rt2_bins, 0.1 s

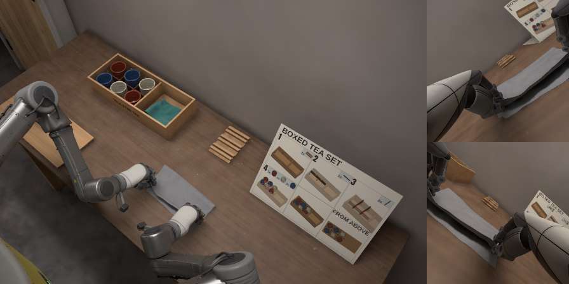R 570 -121 24, 31 -1 -95, 95 7 31, 0, tips 18 45 134, 25 56 136, 7 54 135, -11 55 131. L 574 93 23, 31 -1 -95, -95 4 -31, 0, tips 18 -45 135, 26 -57 136, 7 -55 135, -11 -55 131. Base. Camera 224 -554 1300, 41 38 -83, 66 -75 -2

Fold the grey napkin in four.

0 128 128 128 128 128 128 255 128 127 128 128 129 128 128 128 128 128 128 128 128 128 129 128 128 128 254 128 128 128 128 128 128 128 127 128 128 127 128 128 128 128
